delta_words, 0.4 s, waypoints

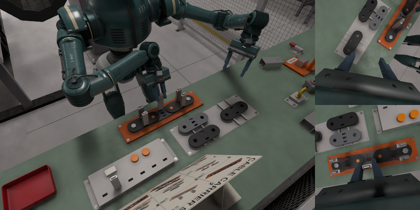R 11 630 570, 21 92 -34, -85 1 -52, 25. L 330 558 663, -24 92 -30, -78 0 62, 70. Base. Camera 746, 0 77 64, 100 1 0

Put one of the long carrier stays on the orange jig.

R down 11 away 1 close 11 B500500500
